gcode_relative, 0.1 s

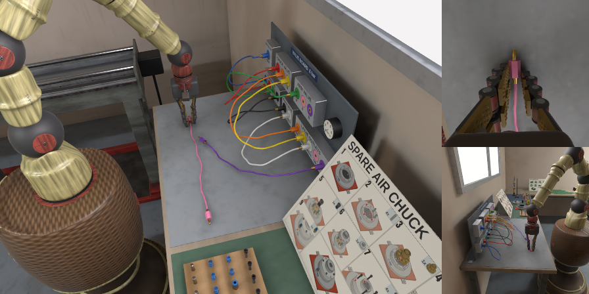R 479 173 783, -1 8 -100, 97 -22 -3, 16. Base. Camera 255 -801 1506, 24 71 -66, 91 -40 -9

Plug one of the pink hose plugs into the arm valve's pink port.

G91 G1 X0.0 Y0.0 Z0.0 A0.0 B0.0 C0.0 S0.0
